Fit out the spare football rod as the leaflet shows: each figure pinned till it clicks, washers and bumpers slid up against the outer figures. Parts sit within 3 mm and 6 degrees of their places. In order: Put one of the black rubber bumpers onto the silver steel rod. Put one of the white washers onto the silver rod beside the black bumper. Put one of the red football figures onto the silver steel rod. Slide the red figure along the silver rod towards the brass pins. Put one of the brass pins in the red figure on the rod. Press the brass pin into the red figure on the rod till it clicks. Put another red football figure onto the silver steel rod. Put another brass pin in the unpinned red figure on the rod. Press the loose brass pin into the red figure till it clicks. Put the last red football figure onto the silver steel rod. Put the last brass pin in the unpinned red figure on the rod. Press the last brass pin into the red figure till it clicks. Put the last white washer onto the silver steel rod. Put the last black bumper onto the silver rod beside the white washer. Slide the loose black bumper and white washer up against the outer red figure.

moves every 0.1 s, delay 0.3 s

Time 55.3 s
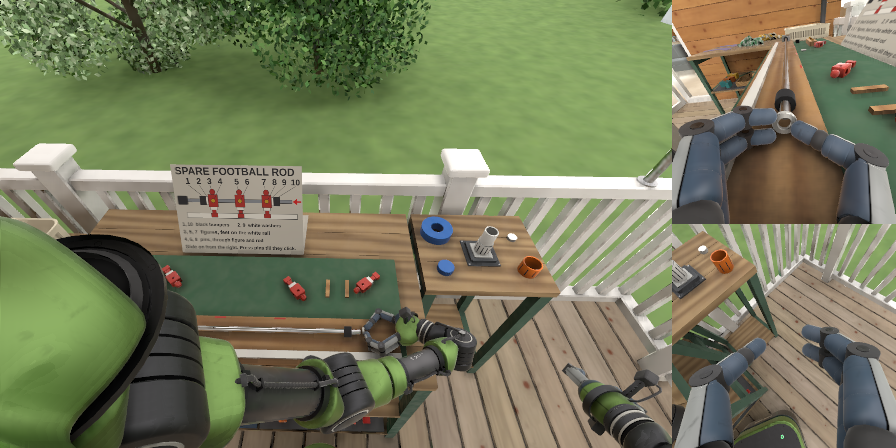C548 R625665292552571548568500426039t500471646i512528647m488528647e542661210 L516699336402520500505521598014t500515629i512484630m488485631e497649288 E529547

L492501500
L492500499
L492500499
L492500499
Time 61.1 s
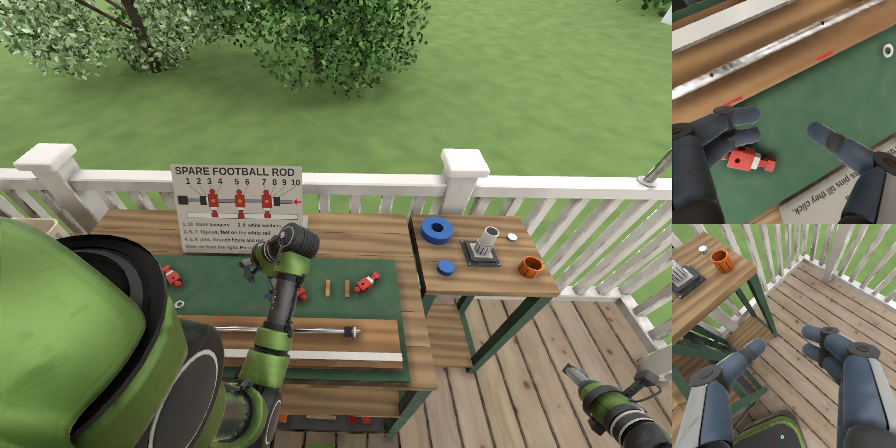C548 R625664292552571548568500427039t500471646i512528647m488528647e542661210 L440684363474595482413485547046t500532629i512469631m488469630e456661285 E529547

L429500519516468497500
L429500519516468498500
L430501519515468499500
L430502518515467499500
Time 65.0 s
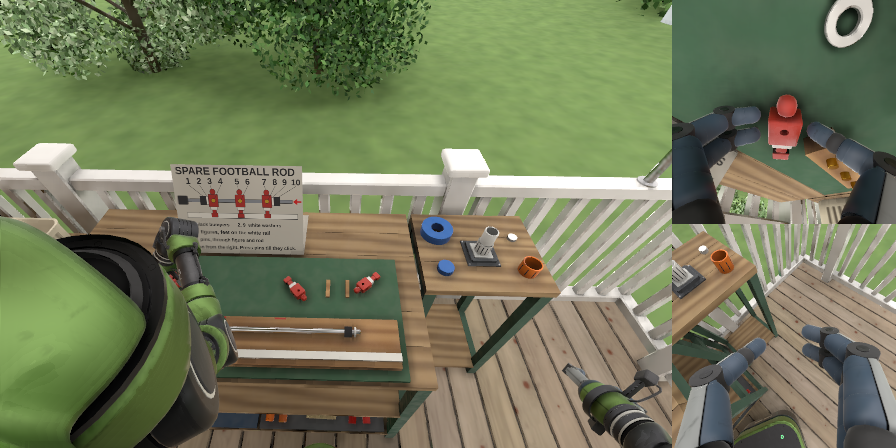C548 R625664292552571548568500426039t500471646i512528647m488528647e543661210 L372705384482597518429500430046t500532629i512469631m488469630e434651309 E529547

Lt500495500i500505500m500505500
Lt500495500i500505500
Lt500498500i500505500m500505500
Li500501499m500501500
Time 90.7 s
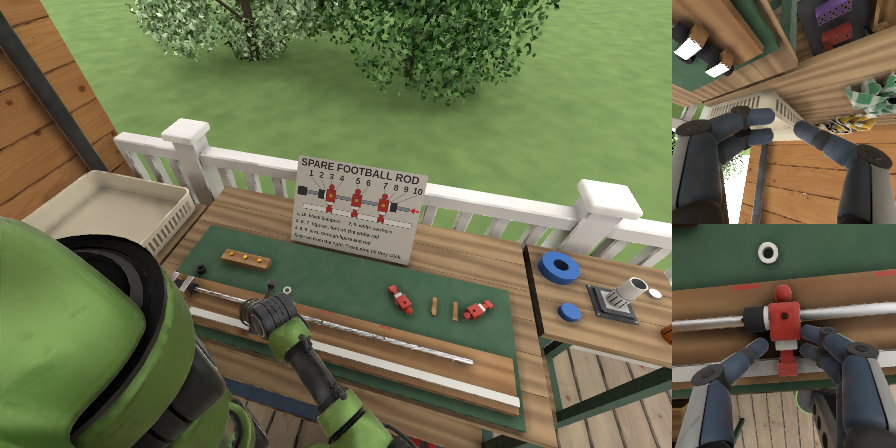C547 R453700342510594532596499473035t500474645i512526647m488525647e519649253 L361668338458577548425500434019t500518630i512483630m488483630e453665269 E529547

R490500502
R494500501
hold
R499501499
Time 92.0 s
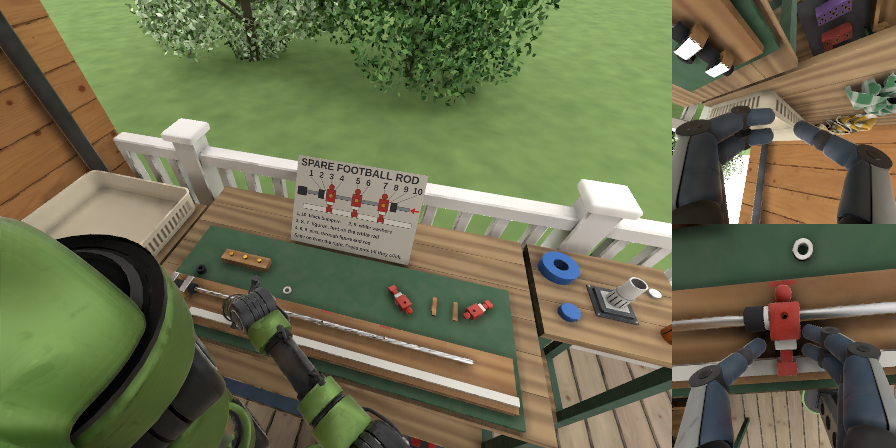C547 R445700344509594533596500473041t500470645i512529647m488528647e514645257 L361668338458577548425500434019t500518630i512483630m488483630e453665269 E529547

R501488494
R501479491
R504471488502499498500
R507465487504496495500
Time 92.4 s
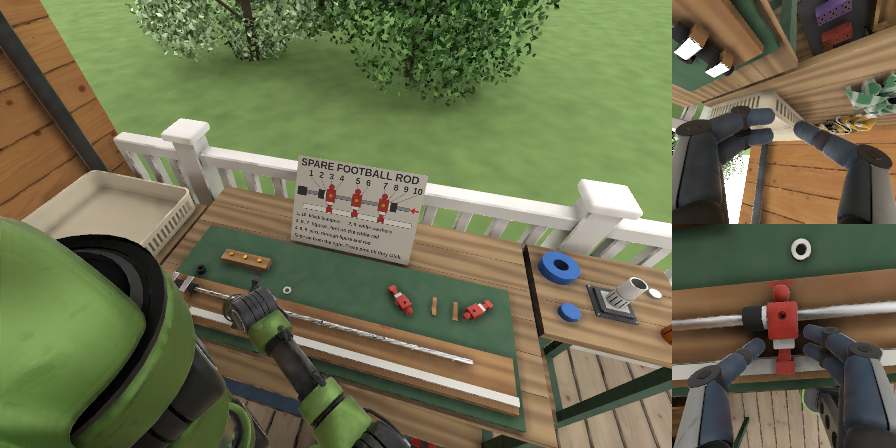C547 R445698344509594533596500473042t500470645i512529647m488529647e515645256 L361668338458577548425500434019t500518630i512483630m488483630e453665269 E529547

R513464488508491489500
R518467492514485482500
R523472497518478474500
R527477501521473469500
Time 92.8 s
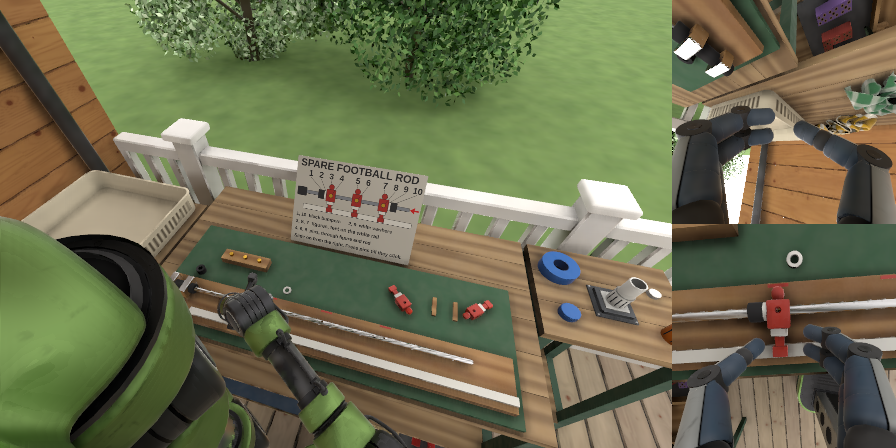C547 R447687340512592537597496478042t500470645i512529647m488529647e516648253 L361668338458577548425500434019t500518630i512483630m488483630e453665269 E529547

R531483504521470465500 L503501502499502500500
R536489506520469463500 L507503507497505499500
R541495508518467462500 L514507516494510498500
R545499509516466462500 L522511527491516497500
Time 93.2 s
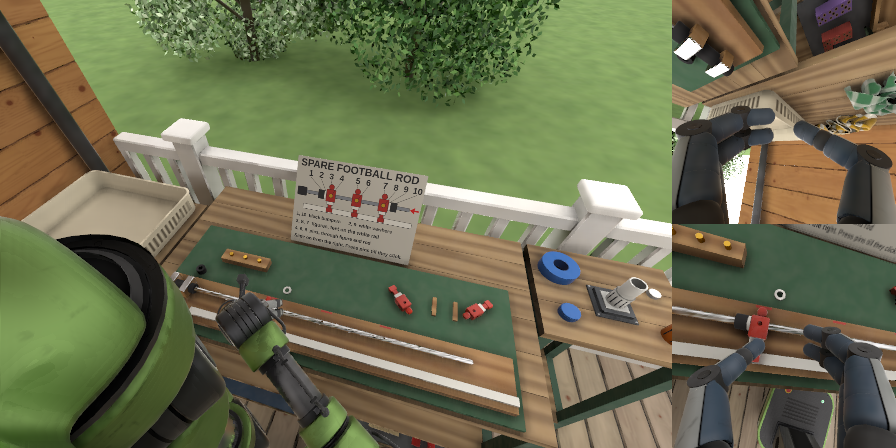C547 R456679341525575562594467501042t500470645i512529647m488529647e518652247 L362668338458577548424500435019t500518630i512483630m488483630e453665269 E529547

R548501510513466462500 L528514536488522497500
R549502510511465462500 L533515542486525497500
R549502511509465461500 L535517545485527497500
R549502511506464461500 L536517547485528497500
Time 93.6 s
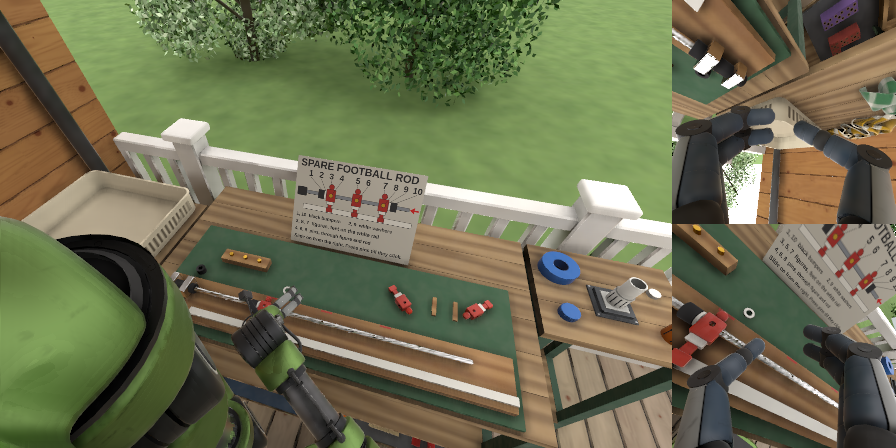C547 R470677344524549584566429523042t500470645i512529647m488529647e527657241 L368671346468582547415496447019t500518630i512483630m488483630e452665271 E529547

R549502512503464461500 L536518547485528497500
R550501512501464461500 L536518547485529498500
R550501512498464461500 L536518547486529499500
R550501512496463461500 L537518547486529499500
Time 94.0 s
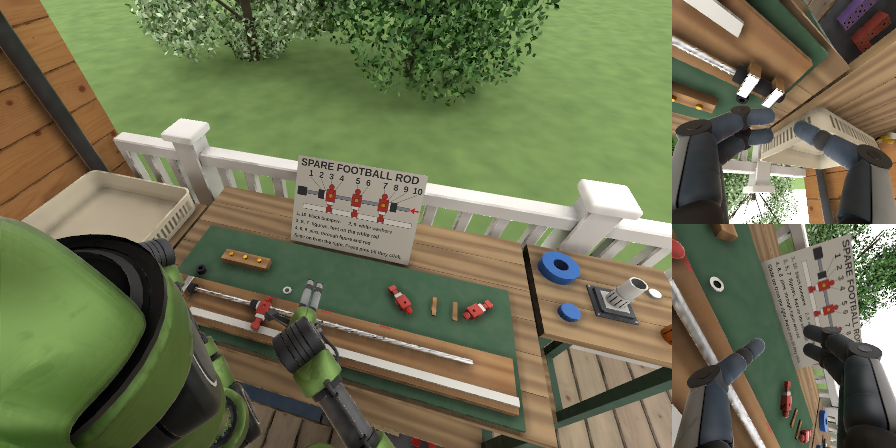C547 R486676349505535593517408534042t500470645i512529647m488529647e536661235 L380677361484591539403493477019t500518630i512483630m488483630e448664278 E529547

R550500512493463462500 L537518547486529500500
R550500512490463463500 L537518548486529500500
R550499513487464464500 L537518547487529501500
R550499514485464464500 L536518546488529501500
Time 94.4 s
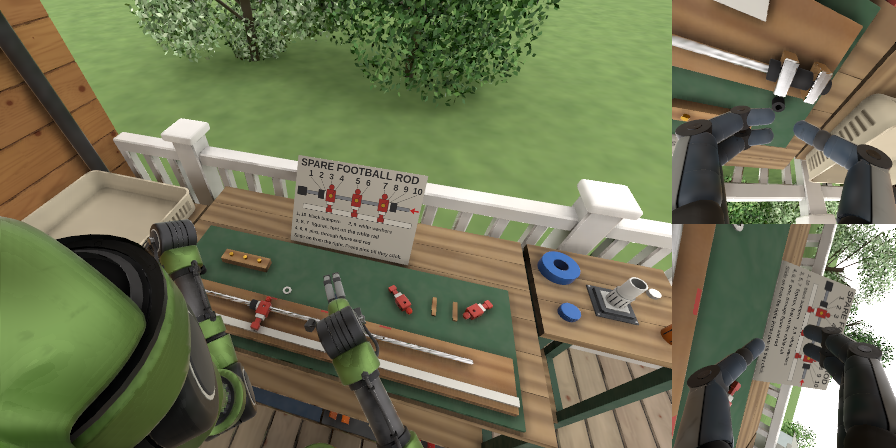C547 R502677353482541589461414532042t500470645i512529647m488529647e542662235 L392683377496597526401493512019t500518630i512483630m488483630e446662287 E529547

R549498514483464465500 L533518542488528501500
R548499514480464466500 L530518538489528502500
R546502513477465467500 L525515531491524502500
R542507513475465468500 L519512523493519502500
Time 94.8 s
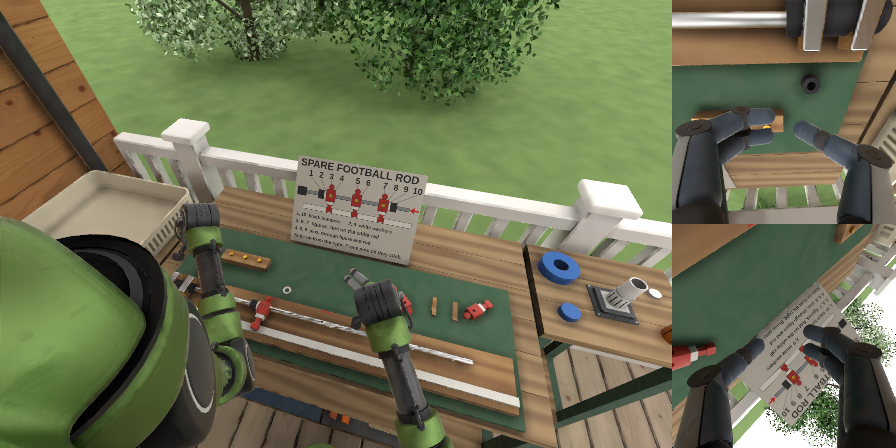C547 R518677357470565570420443518042t500470645i512529647m488529647e544660243 L404689392501599511411496544019t500518630i512483630m488483630e445658299 E529547

R537514511473465469500 L512508514496512501500
R531521510471466471500 L507504506498507500500
R526526508470467473500
R522529508469469475500
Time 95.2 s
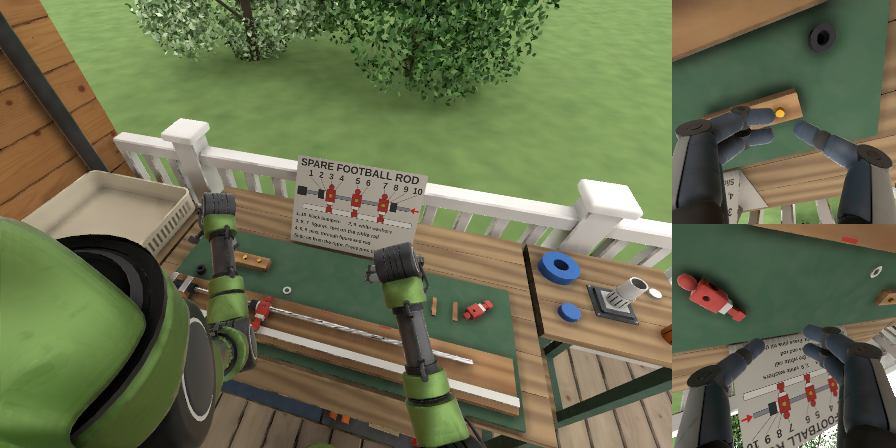C547 R533679361476590537403477492042t500470645i512529647m488529647e544653259 L411694400500600500424499565019t500518630i512483630m488483630e445655307 E529547

R519527506472474479500
R514521504478480484500
R509514502485487489500
R505508500
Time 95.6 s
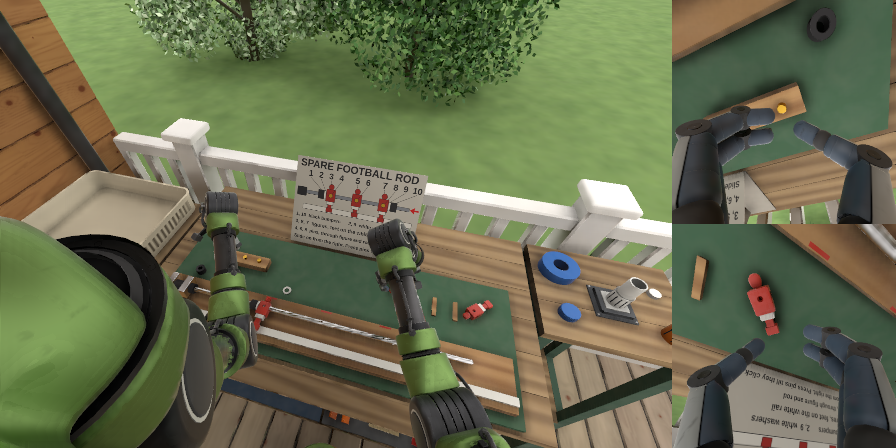C547 R541689364498600497408497461042t500470645i512529647m488529647e541642274 L412694401500600500426500567019t500518630i512483630m488483630e445655307 E529547

R502503499
L500500499
hold
hold
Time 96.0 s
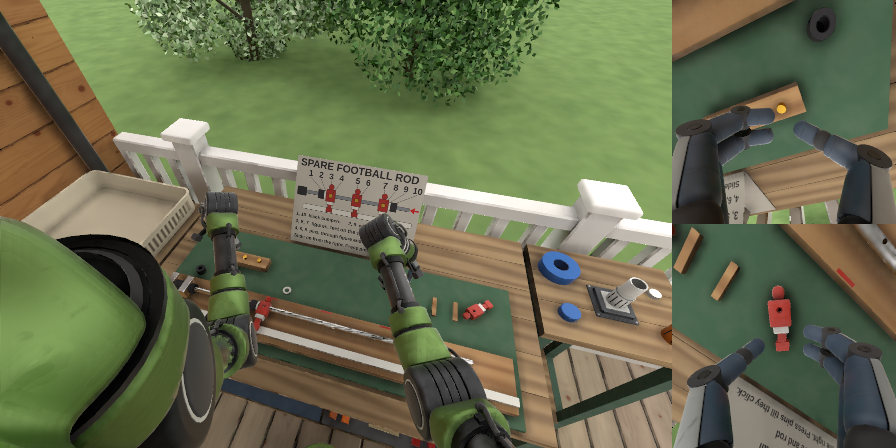C547 R544692364508598484413500451042t500470645i512529647m488529647e540636279 L412694401500600500425500567019t500518630i512483630m488483630e445655307 E529547

L500503499
L500507499
L500514499
L500519499
L500521499
L500520499
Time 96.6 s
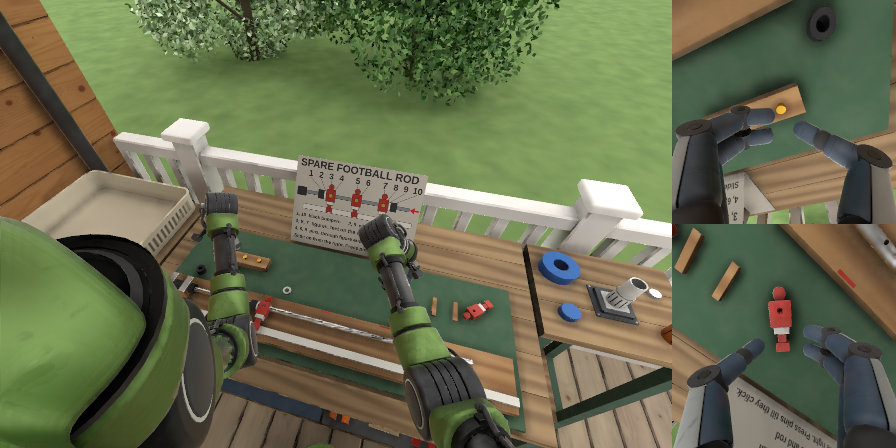C547 R544692364508598485413500451042t500470645i512529647m488529647e540637279 L411695401500600500425500567019t500518630i512483630m488483630e445655307 E529547

L500517499
L500513499
L500509499
L500506498
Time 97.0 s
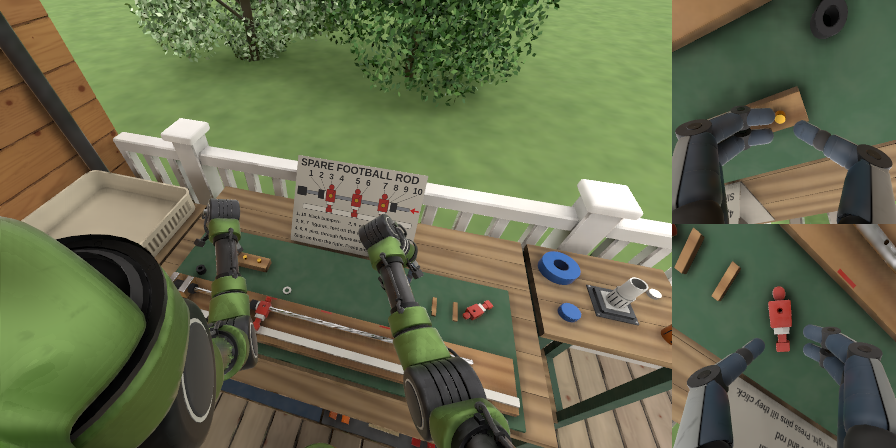C547 R544692364508598485413500451042t500470645i512529647m488529647e540637279 L411702401500600500425500567019t500518630i512483630m488483630e445655306 E529547

hold
hold
L501502498
Lt500495500i500505500m500505500
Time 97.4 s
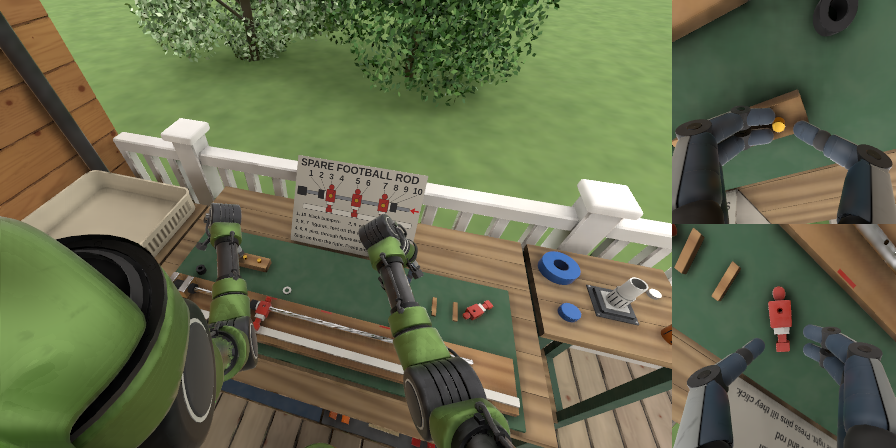C547 R544692364508598485413500451042t500470645i512529647m488529647e540637279 L411705401500600500425500567019t500518629i512483630m488483630e446655306 E529547

hold
Li500505500
L501502498t500495500i500505500m500505500
Li500505500m500505500
Lt500496500i500505500m500505500
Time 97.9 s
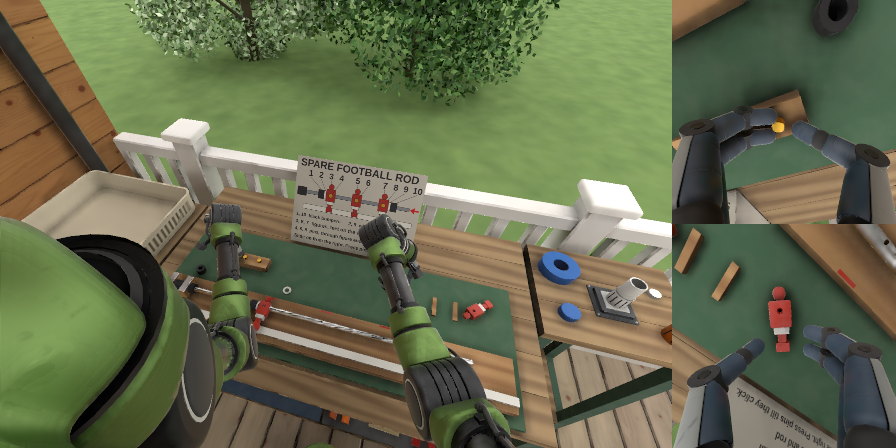C547 R544692364508598485413500451042t500470645i512529647m488529647e540637279 L411705401500600500425500567011t500515629i512487630m488486630e446656306 E529547

Lt500496500i500499500m500499500
Lt500499500i500500499m500501500
Lt500498499i500502499m500502499
Lt500497498i500505498m500505498
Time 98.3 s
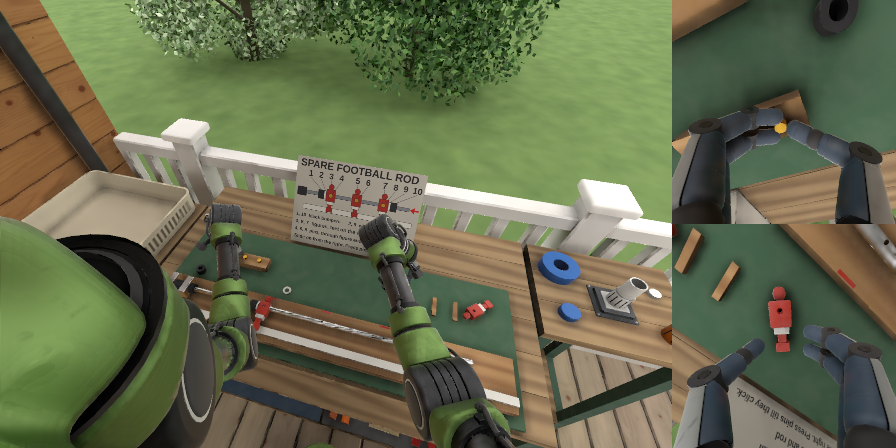C547 R544692364508598485413500451042t500470645i512529647m488529647e540637279 L411705401500600500425500567003t500511629i512491631m488490631e446656306 E529547

Lt500496498i500505498
Lm500505497
Lt500496498
Lm500504498
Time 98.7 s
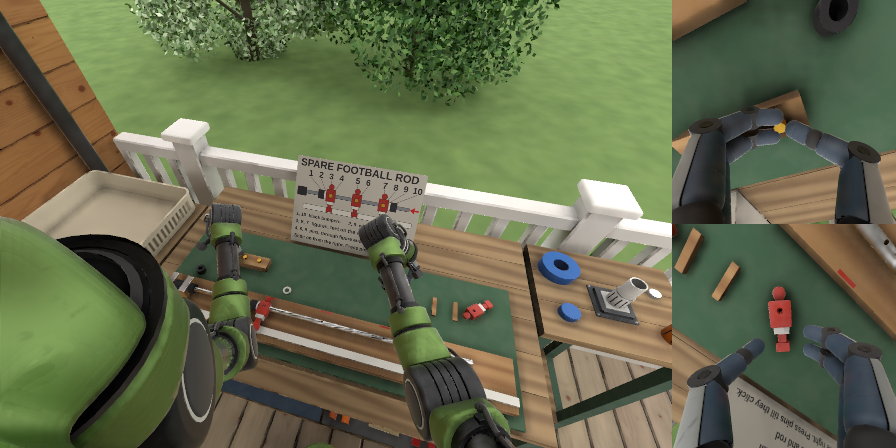C547 R544692364508598485413500451042t500470645i512529647m488529647e540637279 L411705401500600500425500567002t500510629i512492630m488491631e446656306 E529547

hold
hold
L501500498
L501498498
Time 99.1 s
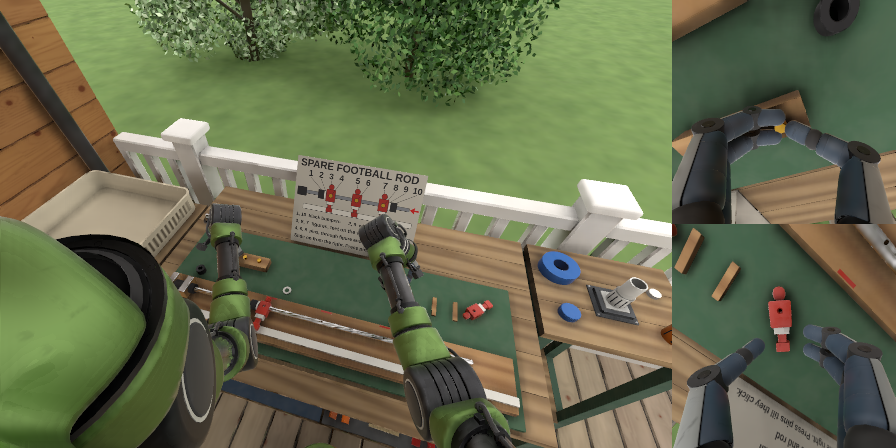C547 R544692364508598485413500451042t500470645i512529647m488529647e540637279 L411705401500600500425500567001t500510628i512492630m488491630e446656306 E529547

L500496499
L500492499
L500488499
L500484499
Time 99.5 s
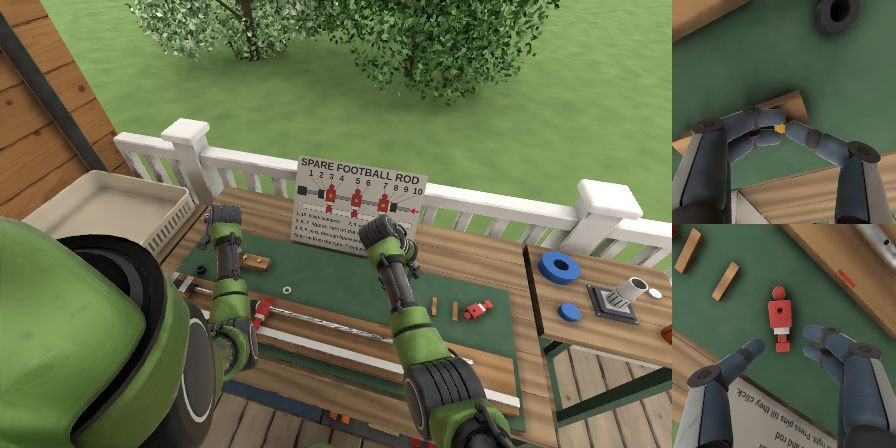C547 R544692364508598485413500451042t500470645i512529647m488529647e540637279 L411705401500600500425500567001t500510628i512492630m488491630e446656306 E529547

L501479498
L503475495
L510472486
L518473475499500500500
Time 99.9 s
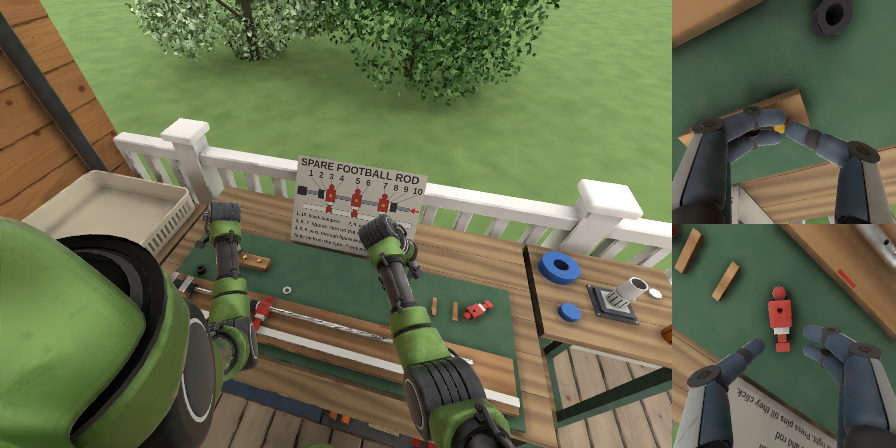C547 R544692364508598485413500451042t500470645i512529647m488529647e540637279 L411701401500600500425500567000t500509628i512493630m488491630e445655306 E529547

L528478461
L536484451
L541492443
L544497440499499500500
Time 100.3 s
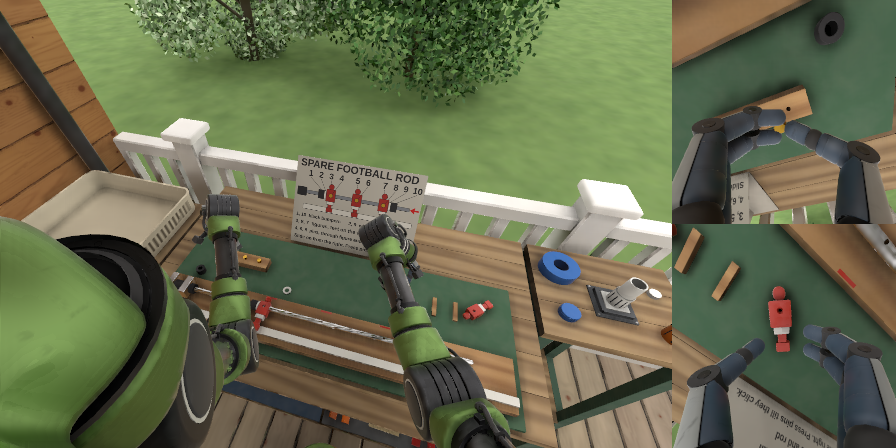C547 R544692364508598485413500451042t500470645i512529647m488529647e540637279 L415692396500600500425500567000t500509628i512493630m488491630e448658301 E529547

L545500438
L545501438
L543502440
L540504444500499499500
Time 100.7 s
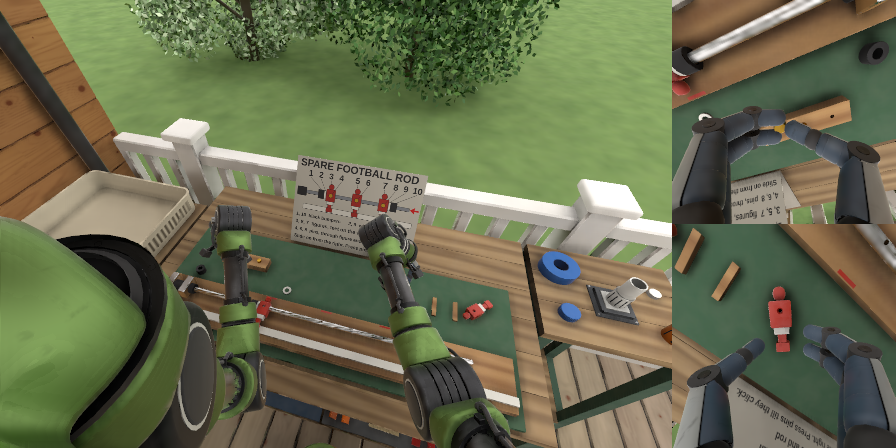C547 R544692364508598485413500451042t500470645i512529647m488529647e540636279 L428689378499600500425500566000t500509628i512493630m488491630e453663284 E529547

L532505454
L524505466
L514504479
hold
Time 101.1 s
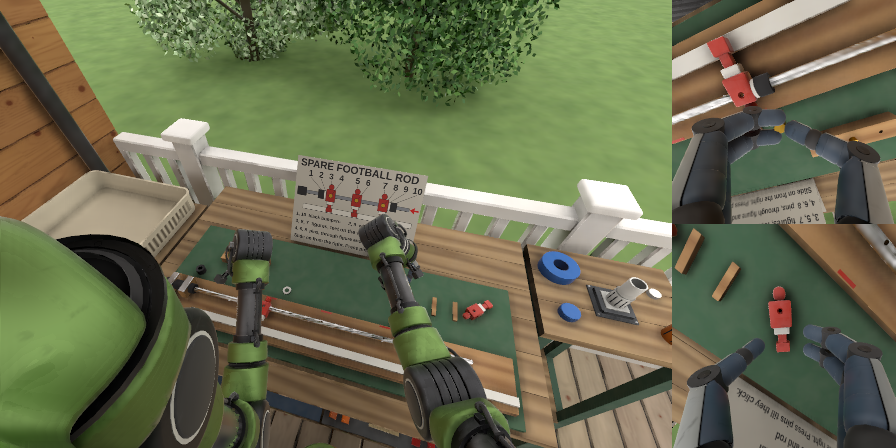C547 R544692364508598485413500451042t500470645i512529647m488529647e540636279 L442690359499600500425500566000t500509628i512493630m488491630e456665265 E529547

hold
hold
hold
hold
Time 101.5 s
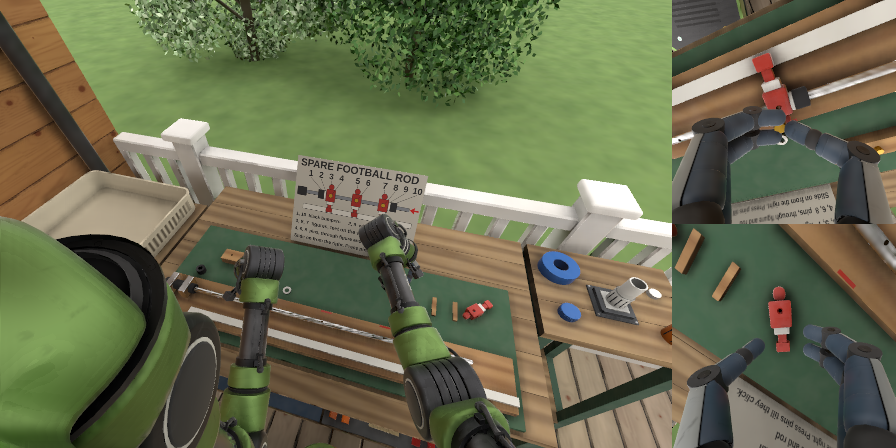C547 R544692364508598485413500451042t500470645i512529647m488529647e540636280 L447691353500600500424500565000t500509628i512493630m488491630e455665260 E529547

L500502499
L500505499
L500507499
L500507499
L500507499
L500507499
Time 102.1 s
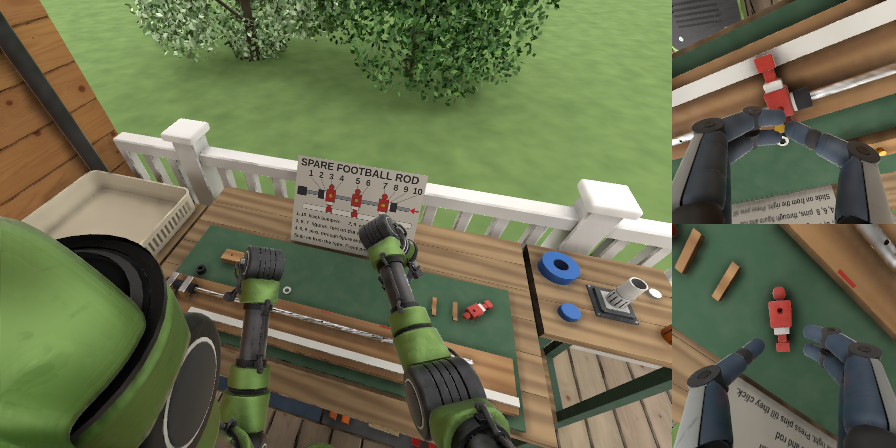C547 R544692364508598485413500451042t500470645i512529647m488529647e540636279 L447691353500600500424500565000t500509628i512493630m488491630e455665260 E529547

L500507499
L500507499
L500507499
L500508499
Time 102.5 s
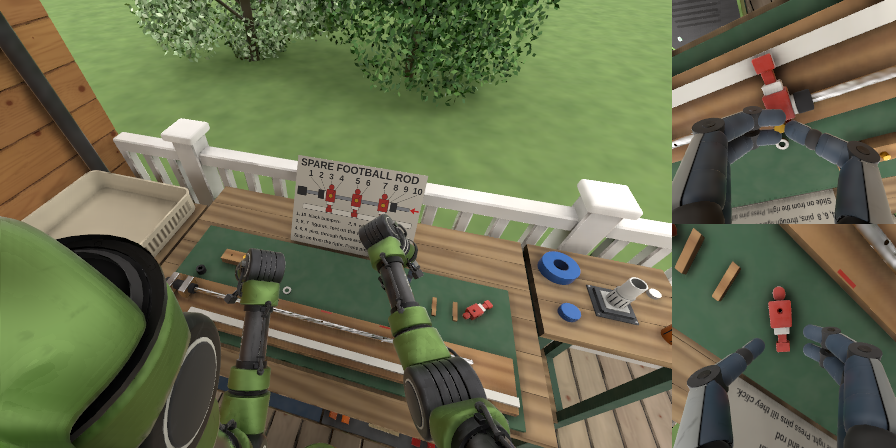C547 R544692364508598485413500451042t500470645i512529647m488529647e540636279 L447694353500600499424501565000t500509628i512493630m488491630e455665259 E529547

L500508499
L500508499
L500508499
L500508498
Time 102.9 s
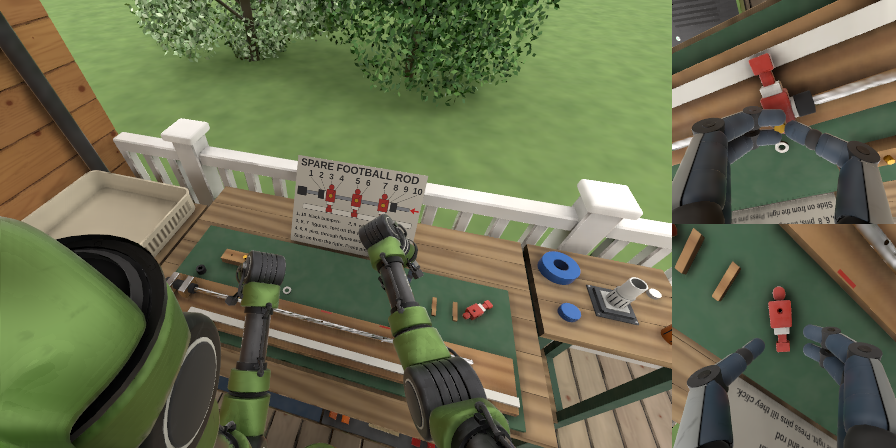C547 R544692364508598485413500451042t500470645i512529647m488529647e540636279 L447696353500600500424500565000t500509628i512493630m488491630e455665259 E529547

L500507498
hold
L500500499
L500500499
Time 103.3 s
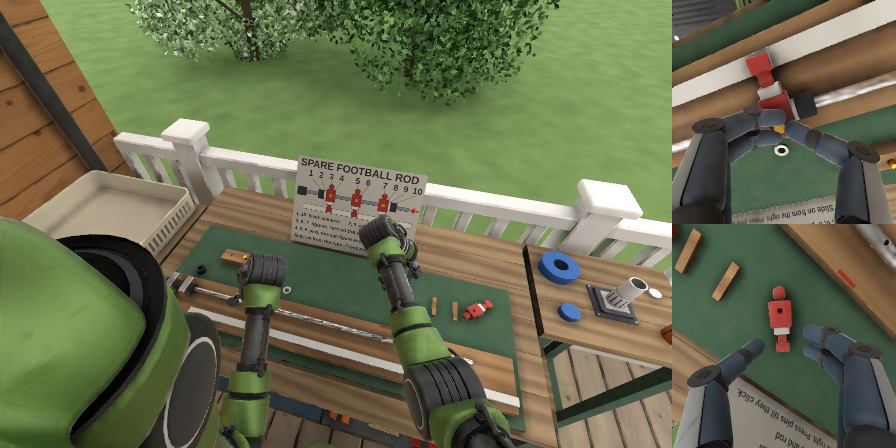C547 R544692364508598485413500451042t500470645i512529647m488529647e540636279 L447698353500600500424500565000t500509628i512493629m488491630e455665258 E529547

hold
hold
hold
hold
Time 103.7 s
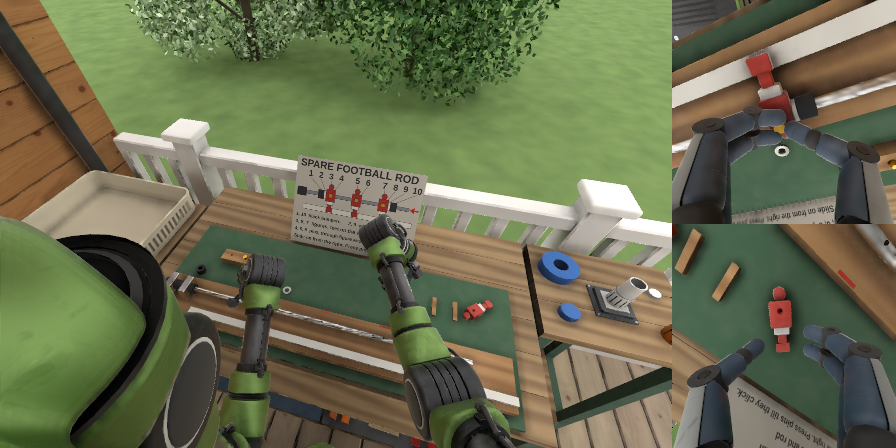C547 R544692364508598485413500451042t500470645i512529647m488529647e540637280 L447698353500600500424500565000t500509628i512493629m488491630e455665258 E529547

Lt500496498i500503499
Lt500498499i500501500m500502499
Lt500502500i500497500m500498500
Lt500507501i500493501m500494500
Lt500507502i500492501m500494501
Lt500506501i500492501m500494501
Li500494501
Lt500501500i500498500m500499500
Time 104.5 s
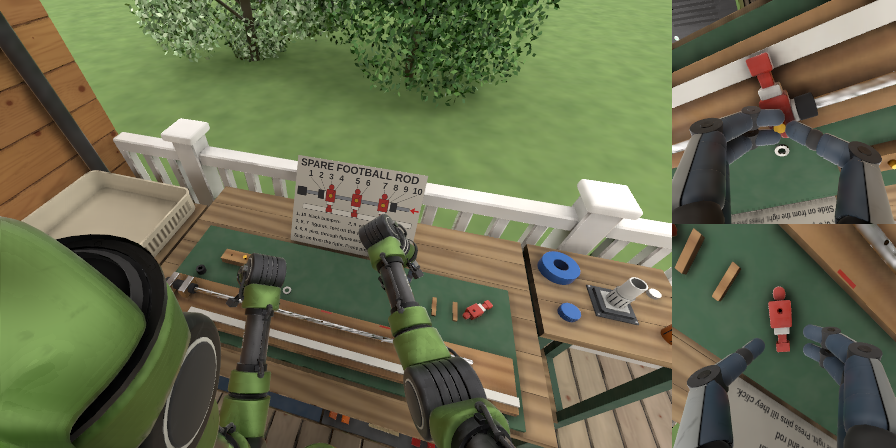C547 R544692364508598485413500451042t500470645i512529647m488529647e540637279 L447698353500600500424500565008t500513629i512489630m488488630e455665258 E529547

Li500501500
L500497499
L500493499
L500490499
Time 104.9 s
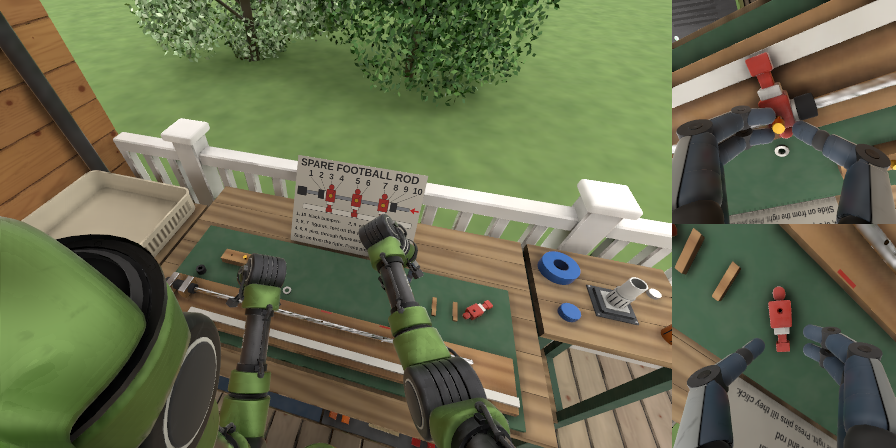C547 R544692364508598485413500451042t500470645i512529647m488529647e540636279 L447698353500600500424500565017t500517629i512483631m488484631e455665258 E529547

L500488499
L503491497
L506495494
L509499491
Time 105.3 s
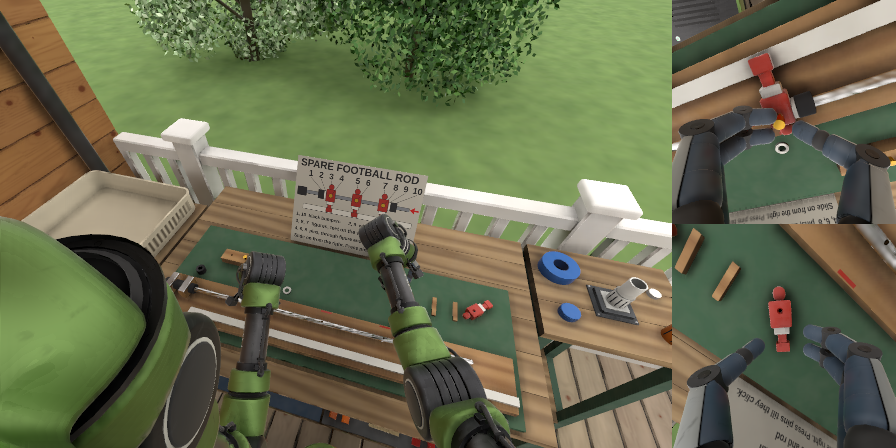C547 R544692364508598485413500451042t500470645i512529647m488529647e540636279 L447695353500600500424500565016t500517629i512485631m488484631e455665259 E529547

L510501490
L509505491
L506508494
L503510497
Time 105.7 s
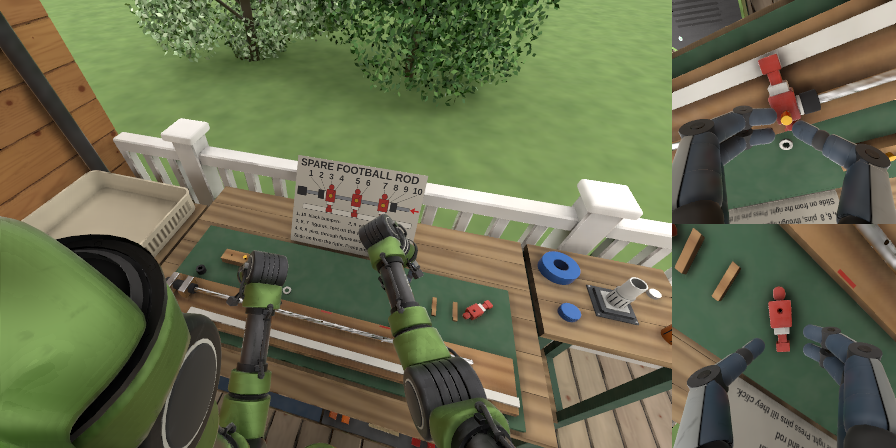C547 R544692364508598485413500451042t500470645i512529647m488529647e540636279 L449694351500600500424500565016t500517629i512485631m488484631e455665257 E529547

L501511499
L500512499
L500512499
L500511499t500502503
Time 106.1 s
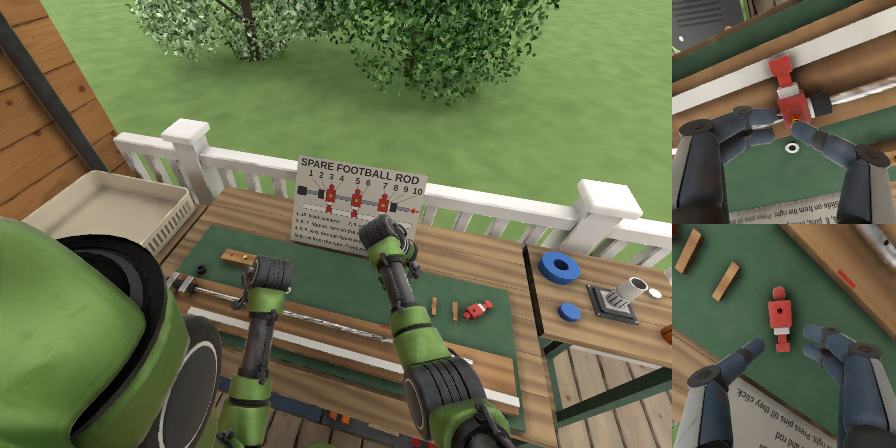C547 R544692364508598485413500451042t500470645i512529647m488529647e540636280 L450696350500600500424500565015t500516628i512485631m488484631e454665256 E529547

hold
Lt500503504
Lt500504504
Lt500505505
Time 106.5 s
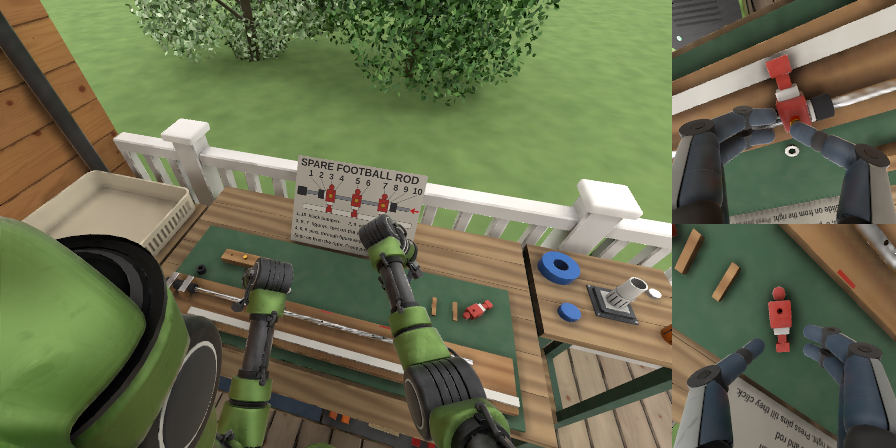C547 R544692364508598485413500451042t500470645i512529647m488529647e540636280 L450697350500600500424500565013t500514627i512485631m488484631e454665256 E529547

hold
R500502500 L501504499t500506505
R500505499 L500500499
R500509499500501500500 L499493499500499500500t500506505
R501515499 L495483498501498499500t500506504
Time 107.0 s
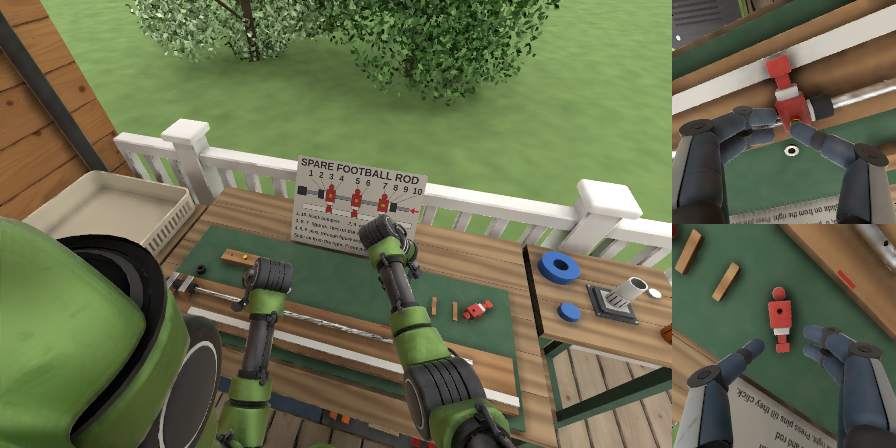C546 R545686367509598485413500450042t500470645i512529647m488529647e542630282 L452691351500600500423499564014t500515628i512485631m488484631e457658257 E529547

R501520499500502500500 L488474497502494499500t500506503i500498500m500499500
R501523498 L475472495505489498500t500500498
R501524498 L462474493508482498500t500498497
R501521498 L450479491511477498500t500497497
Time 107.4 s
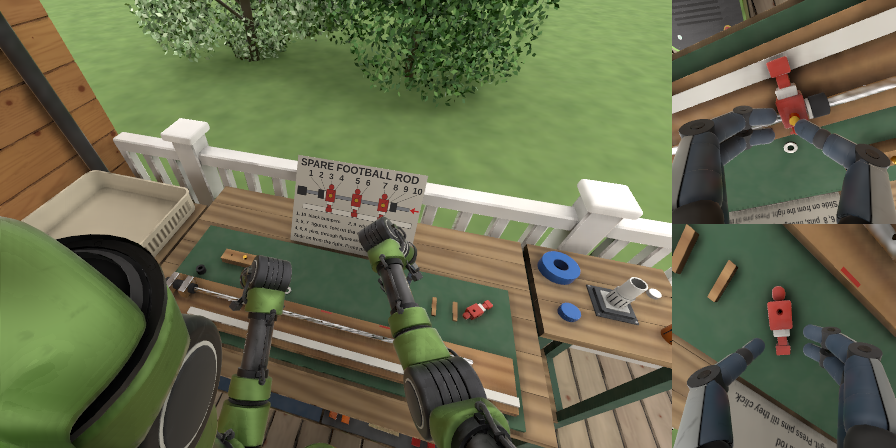C547 R544696364508598484412500452042t500470645i512529647m488529647e540636280 L449693349500600501423500563020t500521633i512484631m488484631e455665256 E529547

R500517499 L442483489512473498500
R500512499 L438485488513471498500t500499499
R500508499t500505500i500495500m500494500 L436486488514470498500
R500505499 L435486488515470499500
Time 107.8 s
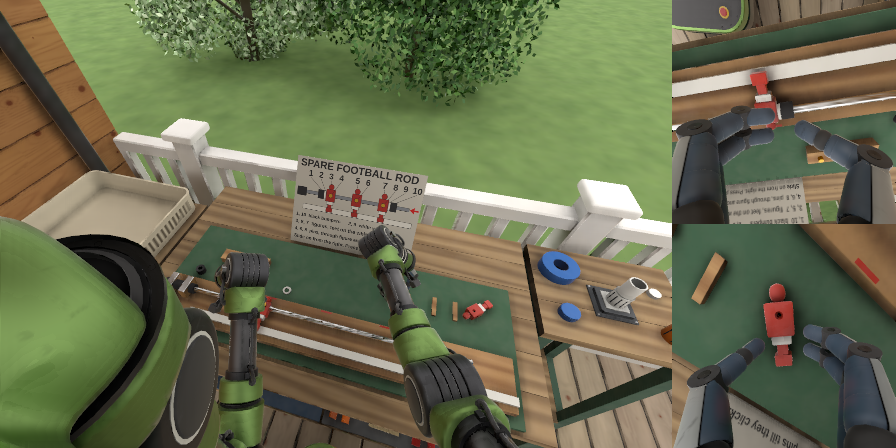C547 R544703364508598484412500453042t500470645i512529647m488529647e540635281 L434685348502599512410496543019t500519630i512483631m488483631e457664254 E529547

Ri500495500m500494500 L435486489515470500500
Rt500505500i500495500m500494500 L435486489515470501500
Ri500495500m500494500 L435485489515470502500
Rt500505500i500495500m500494500 L435486489515470502500
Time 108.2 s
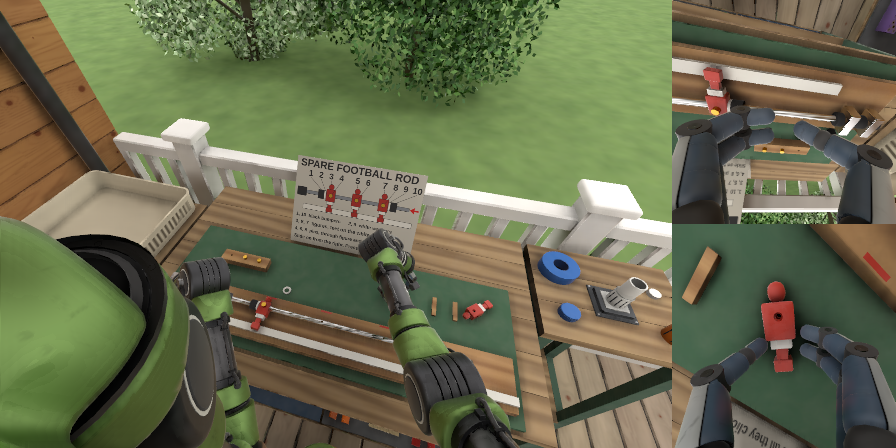C547 R544705364508598484412500453033t500474645i512525647m488524647e540635281 L413680344498596528401495510019t500518629i512483631m488483631e460664254 E529547

Rt500505500i500495500m500494500 L436486488515470503500
Rt500499500i500500499m500494500 L435486489515470504500
Rm500494500 L435486489515470505500
Rm500494500 L437486490515471505500
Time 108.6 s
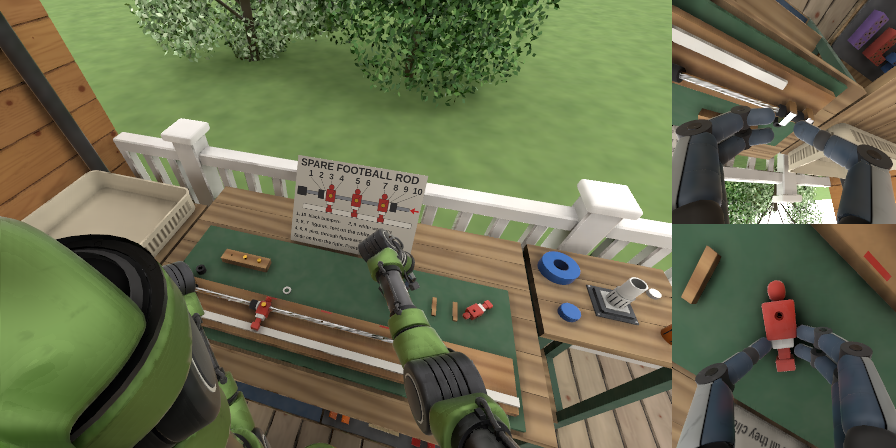C547 R544705364508598484412500453024t500478646i512521647m488517647e540635281 L391675342485590542403495475019t500518629i512483631m488483631e460665259 E529547

Rm500494500 L443488490513474505500
Ri500501501m500494500 L454490492511479504500
Rm500493499 L468493494508485503500
Rt500504499i500499500m500497498 L482496497
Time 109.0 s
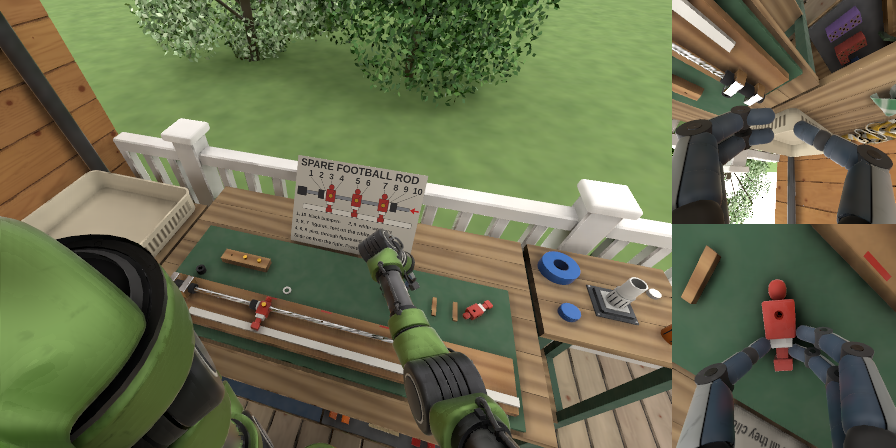C547 R544705364508598484412500453023t500476646i512521646m488511647e540635281 L370670339466581548417498445019t500518629i512483631m488483631e456665266 E529547

Rt500509497i500494498m500495496
Rt500514495i500491497m500492495
Rt500512496
Rt500507498i500495499m500492497
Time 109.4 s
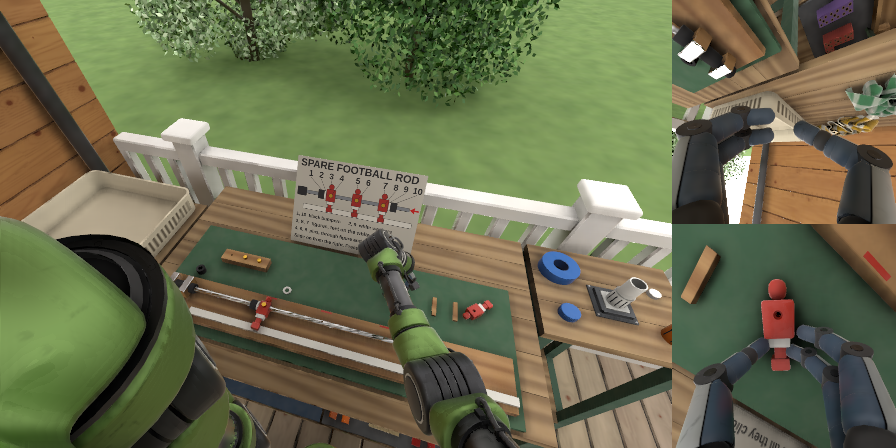C547 R544705364508598484412500453021t500477645i512521646m488509647e540635281 L362668337458577549424501434019t500518629i512483631m488483631e453665269 E529547

hold
hold
R500498499
R500495499
R500488499
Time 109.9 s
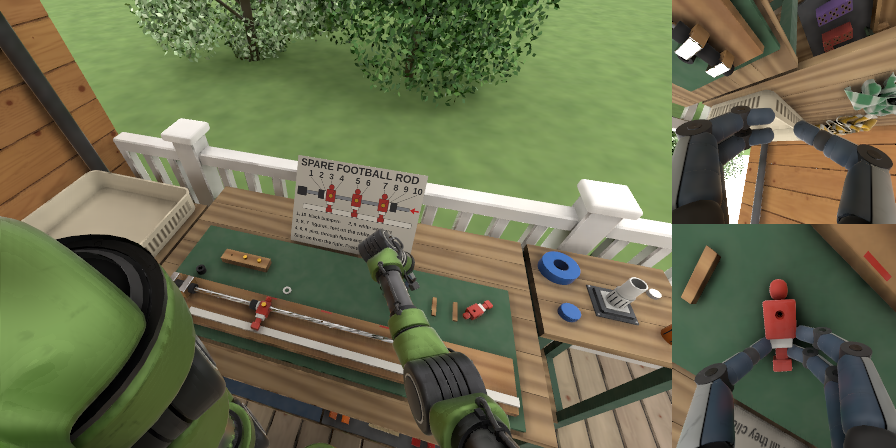C547 R544705364508598484412500453019t500479644i512520646m488510647e540635281 L361668338458577548425500434019t500518629i512483631m488483631e453665269 E529547

R500481498
R501471498502502501500
R502464497505504503500
R504462495512508507500
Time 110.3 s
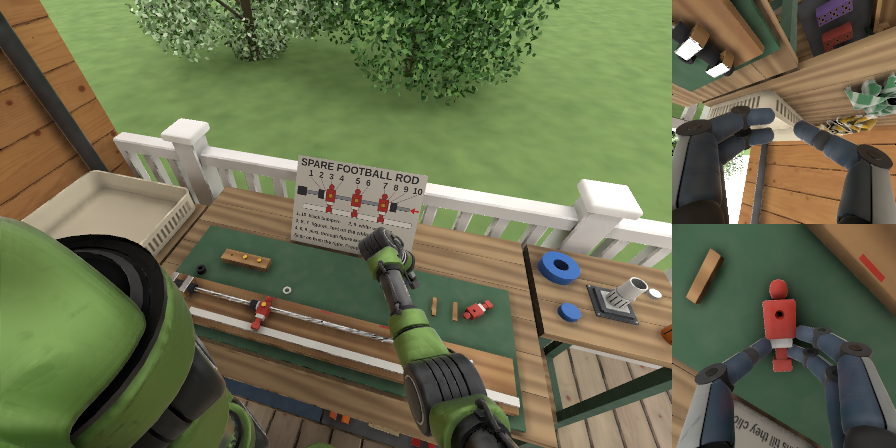C547 R544702364508598484412500453019t500479644i512520646m488510647e540636280 L361668337458577548425500434019t500518629i512483631m488483631e453665269 E529547

R506464492519514511500t500508498i500494498m500491497
R508466489526521516500t500509498i500493498
R510467486530526521500t500510497i500492497m500489496
R511465484530531524500t500511496
